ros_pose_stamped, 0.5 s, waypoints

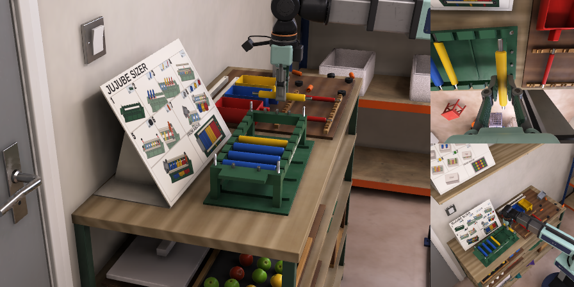R 188 -596 1000, 0 0 -100, -100 -3 0, 16. Base. Camera 1658 -281 1526, -87 -29 -41, -32 95 -1
pose: {position: {x: 0.1882, y: -0.5959, z: 1.0004}, orientation: {x: 0.716, y: -0.698, z: -0.001, w: 0.002}}
gripper: {position: 0.0165}
base: {forward: 0.0000, left: 0.0000, turn_left: 0.000}

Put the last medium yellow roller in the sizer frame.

pose: {position: {x: 0.2862, y: -0.6074, z: 0.9799}, orientation: {x: 0.709, y: -0.705, z: 0.000, w: 0.000}}
gripper: {position: 0.0000}
base: {forward: 0.0001, left: 0.0000, turn_left: 0.000}
